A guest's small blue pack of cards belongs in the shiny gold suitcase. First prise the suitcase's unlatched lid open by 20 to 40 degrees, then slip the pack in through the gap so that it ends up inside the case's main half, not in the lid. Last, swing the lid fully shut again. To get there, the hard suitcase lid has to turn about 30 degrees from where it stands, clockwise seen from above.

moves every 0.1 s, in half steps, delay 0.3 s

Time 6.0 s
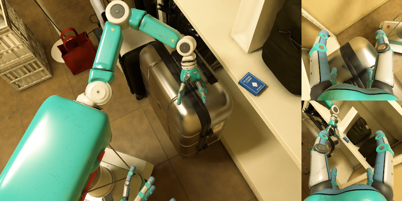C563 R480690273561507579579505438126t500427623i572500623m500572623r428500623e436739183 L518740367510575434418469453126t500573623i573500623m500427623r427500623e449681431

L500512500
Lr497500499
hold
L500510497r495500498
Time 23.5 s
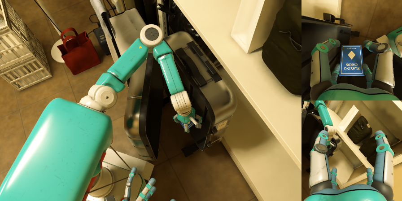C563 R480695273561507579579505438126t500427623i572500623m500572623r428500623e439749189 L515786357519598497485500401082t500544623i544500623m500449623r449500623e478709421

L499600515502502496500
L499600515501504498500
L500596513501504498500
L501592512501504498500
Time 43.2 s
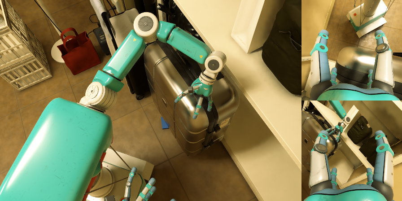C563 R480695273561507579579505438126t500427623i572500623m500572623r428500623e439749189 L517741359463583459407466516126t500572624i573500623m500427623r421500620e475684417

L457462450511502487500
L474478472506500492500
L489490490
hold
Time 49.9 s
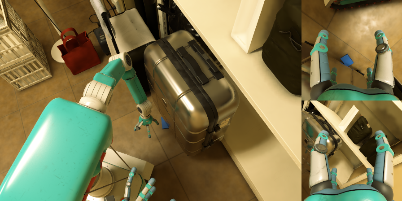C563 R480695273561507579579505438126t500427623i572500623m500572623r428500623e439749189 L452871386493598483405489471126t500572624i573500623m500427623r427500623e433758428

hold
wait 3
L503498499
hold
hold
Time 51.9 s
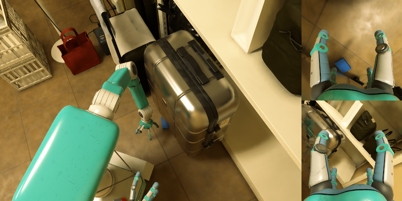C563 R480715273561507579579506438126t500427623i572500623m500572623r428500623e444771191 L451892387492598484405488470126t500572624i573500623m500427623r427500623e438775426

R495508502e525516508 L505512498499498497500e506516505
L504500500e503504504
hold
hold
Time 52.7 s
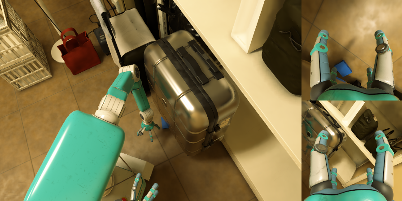C563 R480720273561507579579505438126t500427623i572500623m500572623r428500623e449777192 L452898387494598483405489470126t500572624i573500623m500427623r427500623e440781427

L518576531511468496500
L521582535512466495500
L522576533510470494500
R497496501 L524558528508480497500
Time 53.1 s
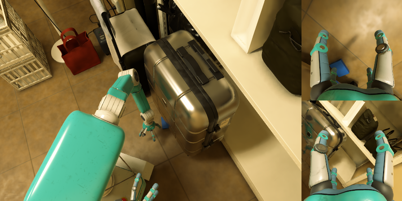C563 R480720273561507579579505438126t500427623i572500623m500572623r428500623e449777192 L455909392498599488411492455126t500572624i573500623m500427623r427500623e438790421

L526542524505488498500
L523530516
L517522511
L511514505
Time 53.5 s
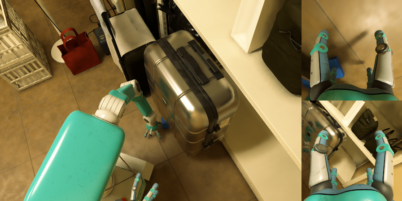C563 R480720273561507579579505438126t500427623i572500623m500572623r428500623e450777192 L461923398502600493420498440126t500572624i573500623m500427623r427500623e441800411

L503506504
L498504499
Lm500503502
hold
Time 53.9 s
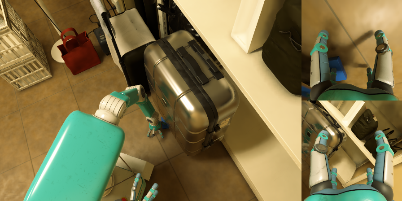C563 R479720273561507579579505438126t500427623i572500623m500572623r428500623e449777192 L464926400504600494420500440126t500572624i573500623m500425622r427500623e445803407

Lm500506503
Lm500507503
L489496490m500508504
L482496487m500509504
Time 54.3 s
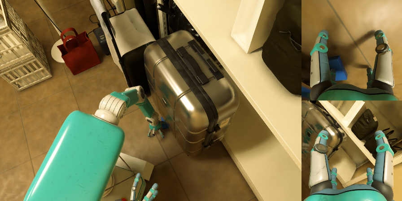C563 R479720273561507579579505438126t500427623i572500623m500572623r428500623e449777192 L464927400505600496420502440126t500572624i573500623m500423621r427500623e444803406

L469496481m500510504
L459496475m500513505
L451496472m500514506
L452496470m500515506
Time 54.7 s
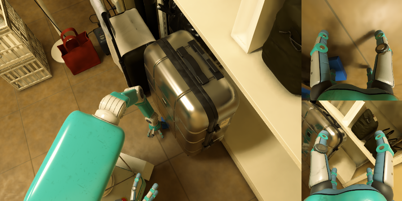C563 R480720273561507579579505438126t500427623i572500623m500572623r428500623e449777192 L462927399505600496420501440126t500572624i573500623m500421621r427500623e442803406

L452498470m500516506
L453498473m500511504
L457494479m500497499
L459496480m500493498
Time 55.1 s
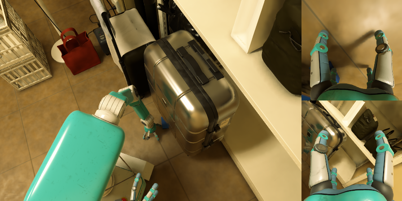C563 R480720273561507579579505438126t500427623i572500623m500572623r428500623e449777192 L453927394503600495420499440126t500572624i573500623m500432625r427500623e433804407

R500498500 L462496482m500493497
L466496483m500496498
L475498488
L487498494t500496500i495500500m500503500r505500501
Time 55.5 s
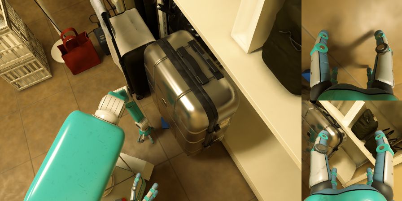C563 R480720273561507579579505438126t500427623i572500623m500572623r428500623e449777192 L444927389502600494420498440126t500572624i573500623m500430624r427500623e425804406

L495494497t500496501i493500502m500505502r507500503
L500490500500498500500t500488503i481500505m500519505r520500505
L507482504t500498500i499500500m500501500r502500500
L515476505502494501500t500491501i486500502m500515502r515500502
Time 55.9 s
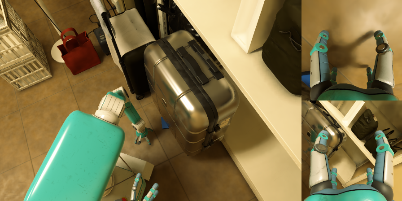C563 R480720273561507579579505438126t500427623i572500623m500572623r428500623e449777192 L440926388502600494420498440125t500569624i569500624m500431624r430500624e422804406

L533474510504486502500t500504498i507500497m500493497r493500497
L552476512505480503500t500497500i495500500m500505500r506500500
L562478515505478503500t500506498i509500497m500491497r490500497
L557482515505478503500
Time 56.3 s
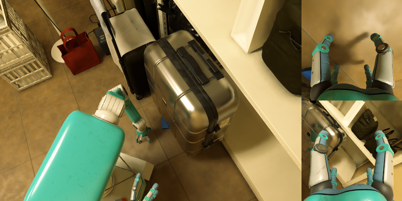C563 R480720273561507579579505438126t500427623i572500623m500572623r428500623e449777192 L444922389502600495423498436107t500562625i559500626m500442627r442500626e421802409

L542486514505482503500r492500498
L527490509504488502500
L513494504
hold
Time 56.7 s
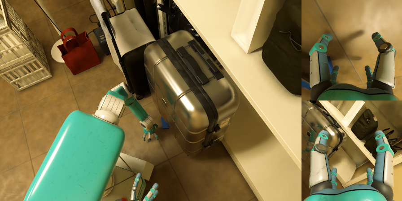C563 R480720273561507579579505438126t500427623i572500623m500572623r428500623e449777192 L456919392500600500434500425120t500567623i566500624m500434624r433500624e427801410

hold
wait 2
R500508500e502516505 L496508500e517504506
R501524498e506532510 L493520501499500502500e534512512
R503528499e513538511 L499526502e539518512
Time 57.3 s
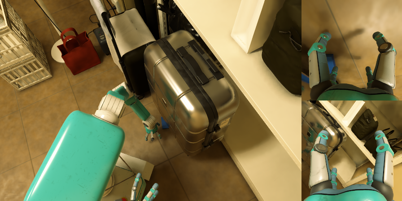C563 R480720273561507579579505438126t500427623i572500623m500572623r428500623e449777192 L457918392500600500436500423122t500568623i567500624m500433624r433500623e428801410

R497516501e515524510 L504518500e531514509
R494500504e509508509 L506506496e522504504
L504498497e511500501
Le503498499
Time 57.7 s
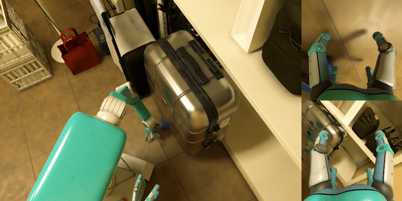C563 R480725273561507579579505438126t500427623i572500623m500572623r428500623e452784194 L457923393499600500436499423122t500568623i567500624m500433624r433500623e434804412

hold
L498498499501500498500
Lt500501499i502500499m500498499r498500499
Lt500510496i511500496m500489496r490500496
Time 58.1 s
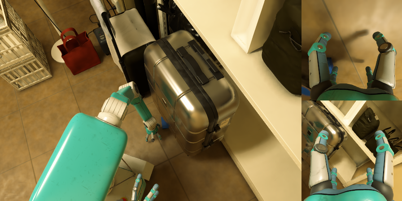C563 R480725273561507579579505438126t500427623i572500623m500572623r428500623e452783195 L457923392499600500436500423122t500568623i567500624m500433624r433500623e436804413

Lt500523489i524500489m500476489r476500489
Lt500529483i532500480m500469481r468500480
Lt500526481i527500479m500472479r472500479
Lt500516485
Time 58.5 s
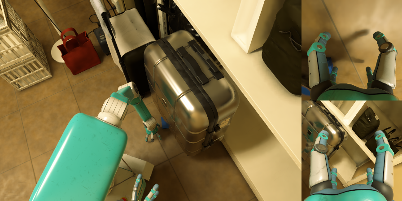C563 R480725273561507579579505438126t500427623i572500623m500572623r428500623e452783195 L457923392500600500436500423126t500574621i573500622m500427622r427500622e435804412

Li507500492
hold
hold
L503502495500506500500
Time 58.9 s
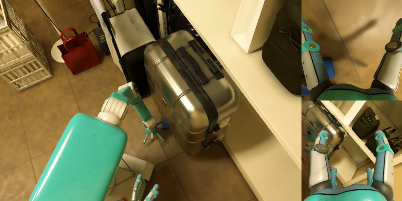C563 R480725273561507579579505438126t500427623i572500623m500572623r428500623e452783195 L457923392500600500436500423126t500604600i602500603m500397601r397500601e435804412

L505508489501514498500
L507514481502526496500
L509518478504532497500
L517522475504530497500
L522524477502522496500
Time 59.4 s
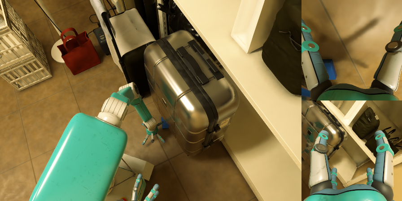C563 R480725273561507579579505438126t500427623i572500623m500572623r428500623e452783195 L458925391501600501431501428126t500605599i603500602m500397601r396500601e436806410

L528526478501512498500
L537526483
L539520492
L537514507
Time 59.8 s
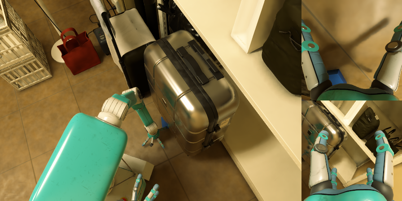C563 R480725273561507579579505438126t500427623i572500623m500572623r428500623e452783195 L462930386503600502418504443126t500605599i603500601m500397601r396500601e442811404

L530506517
L522502524
L510498534
L502498537
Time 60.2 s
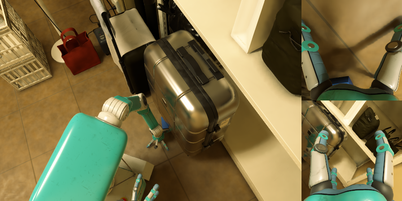C563 R480725273561507579579505438126t500427623i572500623m500572623r428500623e452783195 L470935385503600503418504444126t500605599i603500601m500397601r396500601e449813398

L490498539
L483498539
L479498539m500498497
L480498537
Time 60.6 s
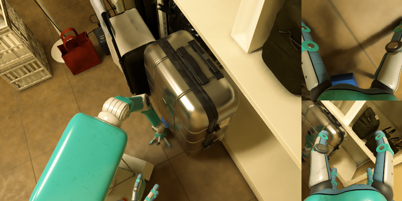C563 R480725273561507579579505438126t500427623i572500623m500572623r428500623e452783195 L472935392503600503418504444126t500605599i603500601m500396601r396500601e451812399

L477498538
L479498534
L478498523
L476496508
